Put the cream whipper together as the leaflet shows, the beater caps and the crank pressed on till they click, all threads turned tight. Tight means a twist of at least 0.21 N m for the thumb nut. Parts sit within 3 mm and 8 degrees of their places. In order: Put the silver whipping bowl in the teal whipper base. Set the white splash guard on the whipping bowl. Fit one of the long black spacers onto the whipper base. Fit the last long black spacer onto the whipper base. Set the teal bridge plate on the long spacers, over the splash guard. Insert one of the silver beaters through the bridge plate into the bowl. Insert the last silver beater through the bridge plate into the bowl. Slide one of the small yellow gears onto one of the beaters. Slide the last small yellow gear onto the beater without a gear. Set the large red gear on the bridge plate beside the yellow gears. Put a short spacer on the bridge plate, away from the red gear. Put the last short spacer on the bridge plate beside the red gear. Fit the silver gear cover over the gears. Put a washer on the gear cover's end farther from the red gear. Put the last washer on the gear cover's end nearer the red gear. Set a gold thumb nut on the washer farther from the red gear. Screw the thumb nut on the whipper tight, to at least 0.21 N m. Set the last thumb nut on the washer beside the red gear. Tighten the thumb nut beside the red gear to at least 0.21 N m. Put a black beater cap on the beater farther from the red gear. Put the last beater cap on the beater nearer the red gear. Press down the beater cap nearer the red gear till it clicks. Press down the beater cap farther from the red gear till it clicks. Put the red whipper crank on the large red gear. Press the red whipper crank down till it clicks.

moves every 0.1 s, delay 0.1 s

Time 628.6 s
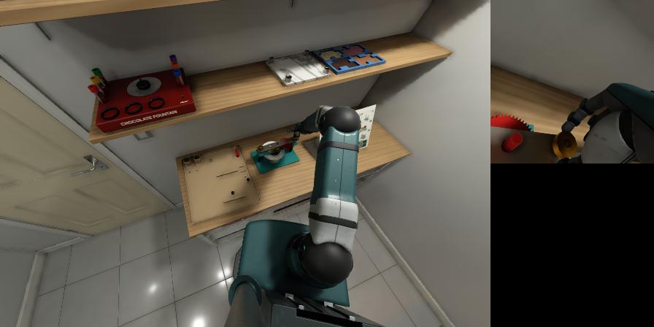C559 R578699417500600500521500598014t504527624i525568625m507545570e562584327 E510558

Rt500511499i501489498
Rt510514498i494486496
Rt513515498i491484495
Rt515510499i492487496
hold
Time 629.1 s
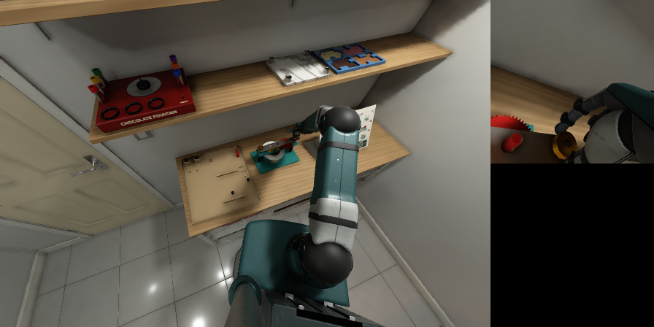C559 R578699417500600500521500598002t500536624i530561626m507545570e562584327 E510558

Rt515510498i493487495
Rt515512496i493486494
Ri492486494
Rt515514495i493485494
Rt514515494i494484494
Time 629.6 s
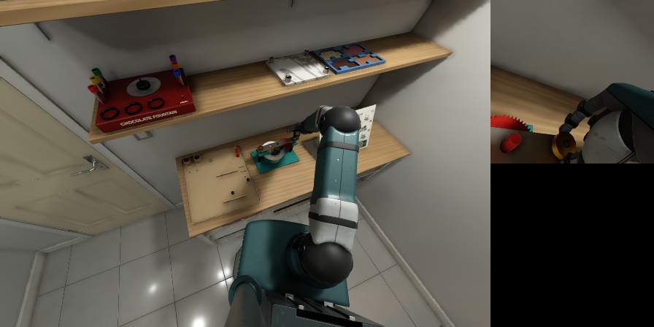C559 R578699417500600500521500598008t505531624i523565626m507545570e562584327 E510558

Rt513517494i496483494
Rt511518494
Rt503499499i498500499
Rt501496499i500504499
Rt499496500i500504500
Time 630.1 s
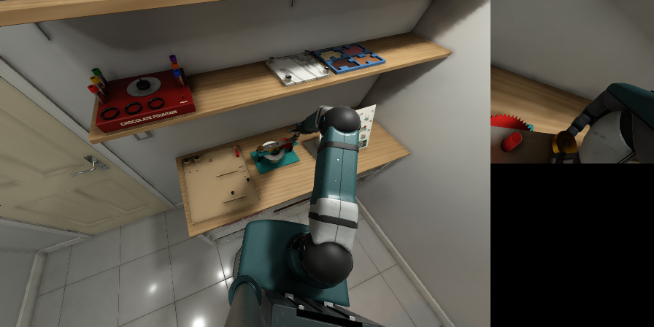C559 R578699417500600500521500598013t515528624i515567625m507545570e562584327 E510558

Rt495498500i505502500
Rt488502500i511498500
Rt484507500i515493500
Rt486509500i513492500
Rt496510500i505490500
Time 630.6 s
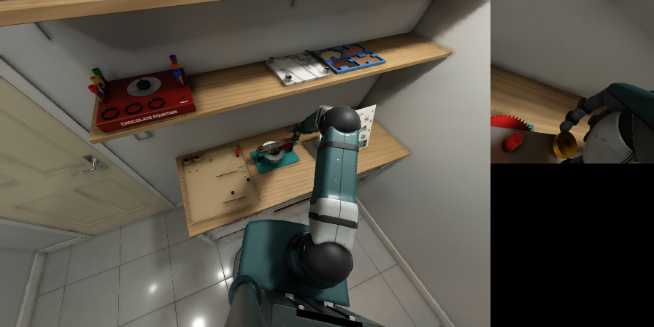C559 R578699417500600500521500598012t501529624i528566625m507545570e562584327 E510558

Rt506513499i496487498
Rt513516498i491484495
Rt514509499i492488496
Rt514509499
Rt514509498i493488495
